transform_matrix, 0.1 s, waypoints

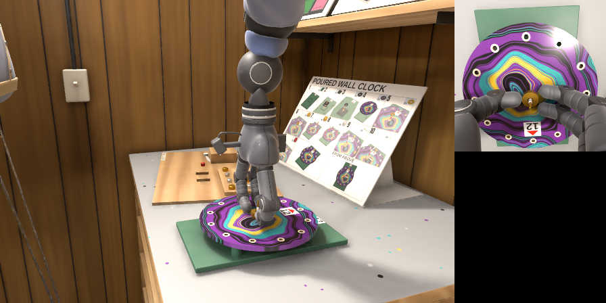R 620 -239 44, 1 0 -100, 9 100 0, 25, tips 0 -24 158, 15 23 160, -15 23 160. Camera 385 -804 337, 29 92 -27, 95 -30 0
matrix: -0.996 0.085 0.007 0.620 0.085 0.996 0.003 -0.239 -0.006 0.004 -1.000 0.044; gripper: 0.025; thumb: 0.000 -0.024 0.158; index: 0.015 0.023 0.160; middle: -0.015 0.023 0.160

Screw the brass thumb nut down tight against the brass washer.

matrix: -0.776 -0.631 0.007 0.620 -0.631 0.776 0.007 -0.240 -0.010 0.001 -1.000 0.044; gripper: 0.026; middle: -0.015 0.022 0.160
